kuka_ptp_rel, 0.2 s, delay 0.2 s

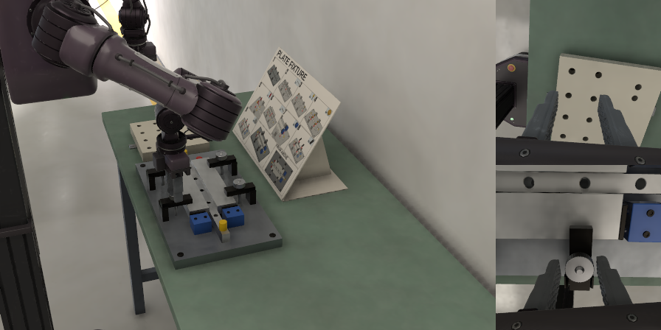R joints 63 34 -101 117 -76 -32 165, 284 -93 92, 0 0 -100, 10 -99 0, 38. L joints 94 97 -116 120 -70 -12 25, 302 416 166, 0 0 -100, 100 6 0, 42. Torso joints 917. Base. Camera 3 -1433 963, 28 82 -50, 94 -33 0

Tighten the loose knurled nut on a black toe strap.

R: PTP_REL {A1 1.73, A2 -0.37, A3 -2.11, A4 0.60, A5 1.40, A6 0.15, A7 -21.33}
R: GRIP(37.9)
L: PTP_REL {A1 0.00, A2 0.05, A3 0.00, A4 0.02, A5 0.00, A6 -0.01, A7 -0.03}
